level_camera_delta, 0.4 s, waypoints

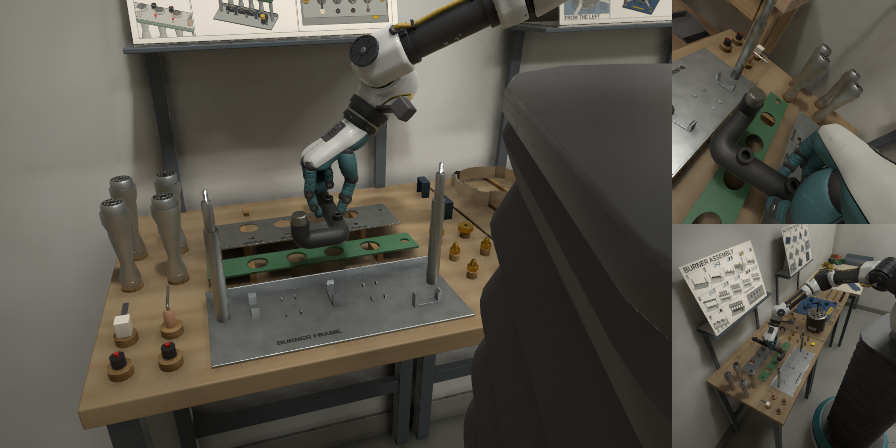R -18 318 709, -1 100 -3, -97 -1 -26, 11, tips 15 28 124, 15 63 125, 7 45 62, -10 43 56, -22 42 51. Base. Camera 393, -1 44 90, 100 2 0

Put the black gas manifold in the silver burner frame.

R510502447499443500489t505539482i508463479m500500500r500500500l500500500 B500500500
